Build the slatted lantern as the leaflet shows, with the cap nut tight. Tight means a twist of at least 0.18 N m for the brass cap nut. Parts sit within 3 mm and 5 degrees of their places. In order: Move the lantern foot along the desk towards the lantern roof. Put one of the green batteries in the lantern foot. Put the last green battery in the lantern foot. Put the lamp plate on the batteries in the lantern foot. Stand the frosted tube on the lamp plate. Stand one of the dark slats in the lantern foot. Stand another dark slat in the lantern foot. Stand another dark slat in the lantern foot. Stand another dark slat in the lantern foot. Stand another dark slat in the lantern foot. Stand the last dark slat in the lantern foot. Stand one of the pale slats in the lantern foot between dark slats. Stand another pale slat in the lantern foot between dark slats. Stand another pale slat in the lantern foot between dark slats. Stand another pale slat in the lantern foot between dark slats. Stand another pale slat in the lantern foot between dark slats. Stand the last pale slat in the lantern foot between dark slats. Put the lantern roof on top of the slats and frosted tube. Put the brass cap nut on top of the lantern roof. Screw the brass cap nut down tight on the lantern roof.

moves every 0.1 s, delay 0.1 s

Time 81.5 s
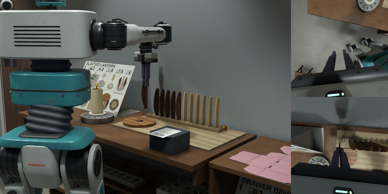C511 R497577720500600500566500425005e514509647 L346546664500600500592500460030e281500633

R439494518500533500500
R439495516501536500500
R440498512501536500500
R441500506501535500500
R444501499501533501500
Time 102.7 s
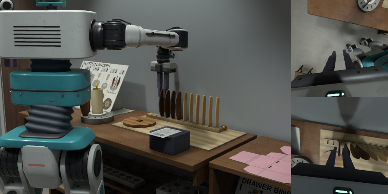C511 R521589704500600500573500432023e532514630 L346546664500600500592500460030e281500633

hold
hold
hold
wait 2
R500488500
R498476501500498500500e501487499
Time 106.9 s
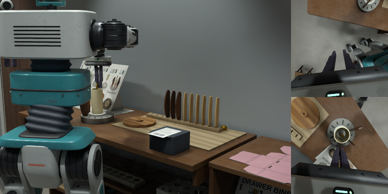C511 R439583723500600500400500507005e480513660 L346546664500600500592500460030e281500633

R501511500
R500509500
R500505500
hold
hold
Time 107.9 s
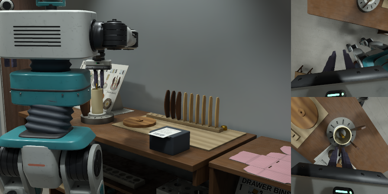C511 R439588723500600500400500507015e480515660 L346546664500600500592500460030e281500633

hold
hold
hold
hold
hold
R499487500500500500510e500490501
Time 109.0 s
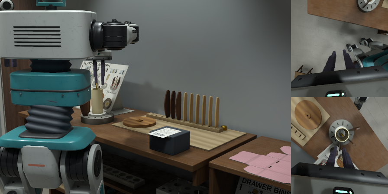C511 R440575722500600500400500509023e481509660 L346546664500600500592500460030e281500633

R538491490500530500500e538492491
R544495488500543500500
R543499488500549500500
R539501489499550501500
R537502490499551501500
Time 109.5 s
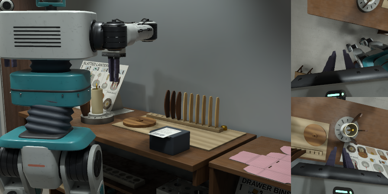C511 R461571716500600501431499572023e501506654 L346546664500600500592500460030e281500633

R535502491499551500500e525498486
R533502491499551499500
R532502491499551500500
R532502492500550500500
R532502492500550500500
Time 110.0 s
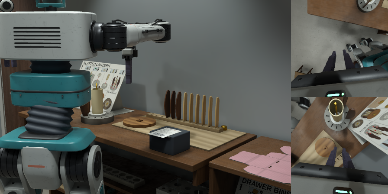C511 R480572711500600500521500598023e515507646 L346546664500600500592500460030e281501633

R531502491499551500500e518499485
R532502491499551500500e517497485
R533503491499551500500e516499485
R533503491500551500500
R534502491500550499500
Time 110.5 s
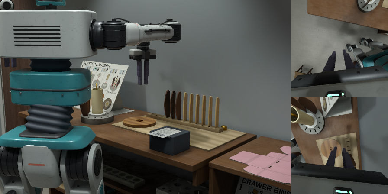C511 R498574706500600500592500538023e525507638 L346546664500600500592500460030e281500633

R537502490500550500500
R540504489500550500500e515500481
R542505489500548500500e514500482
R541506490500540500500e511500485
R536509490499530500500e509503487
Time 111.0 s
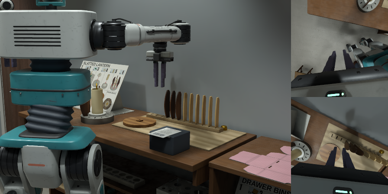C511 R519576700500600500586500449023e534508628 L346546664500600500592500460030e281500633

R523515494500516500500
R510521497
R504526499
R501526500
R499516500
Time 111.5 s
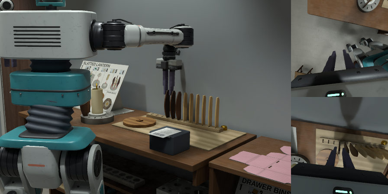C511 R528586698500600500574500432023e537511623 L346546664500600500592500460030e281500633

R499505500
hold
hold
R500500500500500500477
hold
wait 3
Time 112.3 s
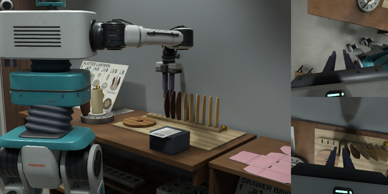C511 R528589698500600500574500433023e536513624 L346546664500600500592500460030e281500633

hold
hold
hold
R500487500
R498476500
R488476499
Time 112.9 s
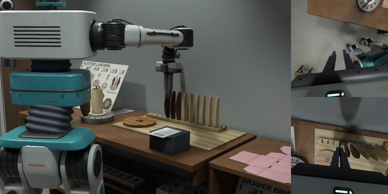C511 R528587698500600500574500433005e537512623 L346546664500600500592500460030e281500633

R475482498499499500500
R459488497499495500500e497493506
R446492496500491500500e494493508
R440496495500488500500e491497513
R438499494499485501500e487500518
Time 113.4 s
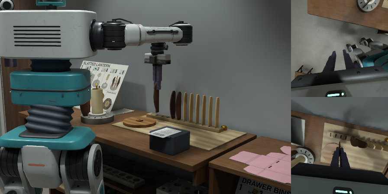C511 R511578697500600500579500438005e535508626 L346546664500600500592500460030e281500633

R438500495499484501500e484501521
R438500495500483500500e481501523
R438501495500482500500e478501524
R437501495500483501500e474500525
R437501495500484501500e470500526
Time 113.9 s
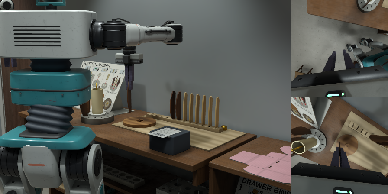C511 R476577694501600500594499465005e525508638 L346546664500600500592500460030e281500633

R439502495500485501500e466500526
R442503495500487501500
R448504495500490501500
R460506496500494501500
R473507498
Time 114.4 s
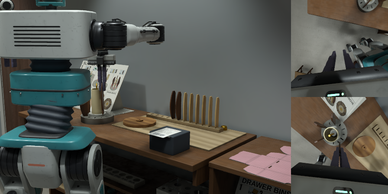C511 R444579692500600500600500491005e507509651 L346546664500600500592500460030e281500633

R487505499501499500500
R496502500
R500500500
hold
hold
hold
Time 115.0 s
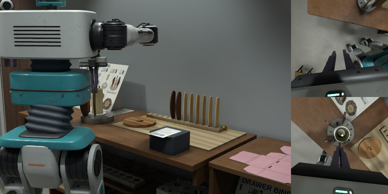C511 R436581691500600501600500493005e502510654 L346546664500600500592500460030e281500633

R500501500
R500503500
R500506500
R500508500
R500510500
R500510500
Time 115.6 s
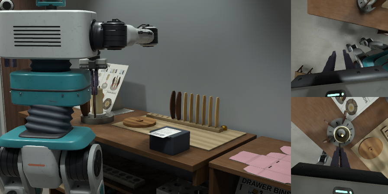C511 R436584691500600500600500493005e502512654 L346546664500600500592500460030e281500633

R500510501
R500509500
R500505500
hold
hold
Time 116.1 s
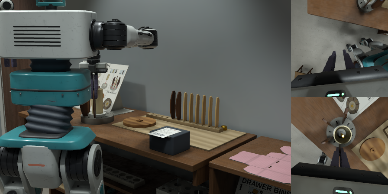C511 R436588691500600500600500493005e501514654 L346546664500600500592500460030e281500633

R500500500500500500510
R500500500500500500507
hold
hold
hold
hold
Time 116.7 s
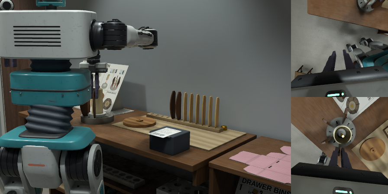C511 R436588691500600500600500493012e501514654 L346546664500600500592500460030e281500633

hold
hold
hold
R500487500500500500510e501491500
R500475500e502483500
